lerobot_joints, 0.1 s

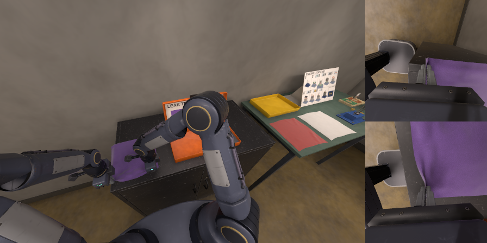R joints -38 46 1 104 -24 45 146, 370 47 13, 0 0 -100, 100 4 0, 3. L joints -14 22 -24 123 -20 35 -79, 364 255 13, 1 0 -100, 100 5 1, 3. Torso joints 534. Base. Camera 50 -22 651, 68 -20 -70, -28 -96 0
{"right_j1.pos": -38.1, "right_j2.pos": 45.9, "right_j3.pos": 1.4, "right_j4.pos": 104.5, "right_j5.pos": -23.8, "right_j6.pos": 45.0, "right_j7.pos": 146.2, "right_grip.pos": 2, "left_j1.pos": -14.2, "left_j2.pos": 21.7, "left_j3.pos": -23.6, "left_j4.pos": 123.2, "left_j5.pos": -20.2, "left_j6.pos": 35.1, "left_j7.pos": -78.6, "left_grip.pos": 2, "t1.pos": 533.9, "forward.pos": 0.0, "left.pos": 0.0, "turn_left.pos": 0.0}

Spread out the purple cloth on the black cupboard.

{"right_j1.pos": -37.4, "right_j2.pos": 44.3, "right_j3.pos": 1.9, "right_j4.pos": 101.8, "right_j5.pos": -22.7, "right_j6.pos": 49.0, "right_j7.pos": 144.1, "right_grip.pos": 3, "left_j1.pos": -14.9, "left_j2.pos": 20.0, "left_j3.pos": -22.7, "left_j4.pos": 120.0, "left_j5.pos": -19.4, "left_j6.pos": 40.2, "left_j7.pos": -79.1, "left_grip.pos": 3, "t1.pos": 533.5, "forward.pos": 0.0, "left.pos": 0.2, "turn_left.pos": 0.0}
